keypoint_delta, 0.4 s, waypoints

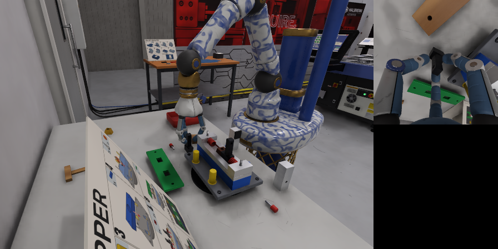R 11 341 602, 1 100 -3, 42 -3 -91, 28, tips 0 -21 146, 19 11 146, -19 11 147. Base. Camera 394, 1 44 90, 100 -2 0

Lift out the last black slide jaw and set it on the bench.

R501486499496500506500500498t500500500i500500500m500500500 B501500500
